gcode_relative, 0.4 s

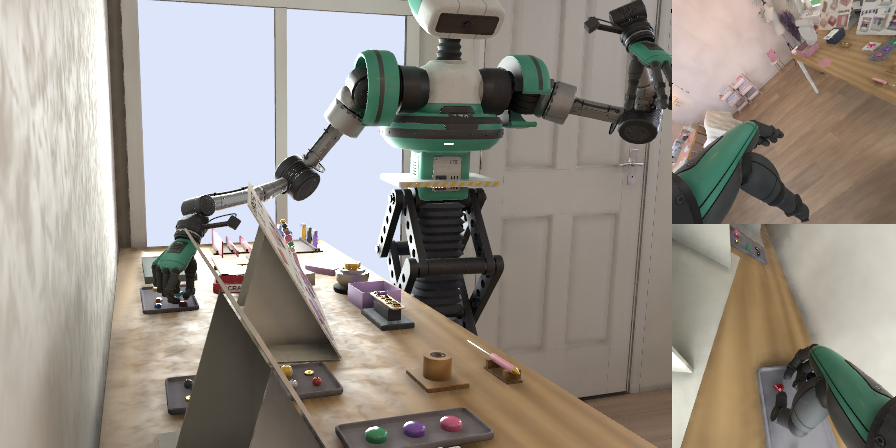R 254 -690 9, 1 0 -100, 85 -52 1, 9, tips 18 30 107, 18 64 108, 6 44 74, -10 40 66, -22 39 59. L 434 275 439, 0 0 -100, -100 0 0, 96, tips 15 12 123, 21 -106 124, 4 -106 125, -13 -107 122, -28 -104 102. Base. Camera 1620 -643 391, -97 21 -15, 21 98 1

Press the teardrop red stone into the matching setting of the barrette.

T1 G91 G1 X0.7 Y0.1 Z-6.4
